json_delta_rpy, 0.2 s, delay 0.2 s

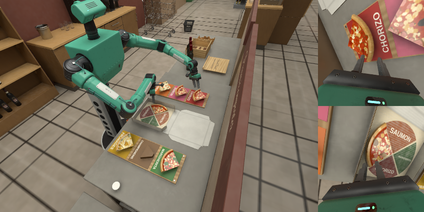R 410 97 71, 14 -17 -97, 49 -84 22, 25. L 705 404 83, 36 -22 -91, -78 47 -42, 39. Base. Camera 916 -741 984, -34 62 -71, 90 43 -5

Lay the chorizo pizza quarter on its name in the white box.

{"right": {"position": {"x": 26.8, "y": -49.1, "z": 5.4}, "rotation": {"roll": 0.2, "pitch": -0.4, "yaw": 8.3}, "grip": 0.26}, "left": {"position": {"x": 2.2, "y": -2.3, "z": -1.3}, "rotation": {"roll": -0.1, "pitch": 0.0, "yaw": 0.2}}}
